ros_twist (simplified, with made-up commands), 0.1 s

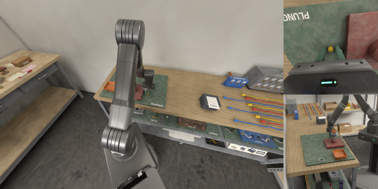R 381 -353 25, 0 0 -100, 65 76 0, 32. Base. Camera -101 -37 708, 56 -29 -77, -46 -89 0

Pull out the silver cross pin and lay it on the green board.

twist: {linear: {x: 0.003, y: 0.002, z: 0.054}, angular: {x: 0.00, y: 0.00, z: 0.00}}
gripper: {position: 0.032}
cmd_vel: {linear: {x: 0.000, y: 0.000}, angular: {z: 0.00}}
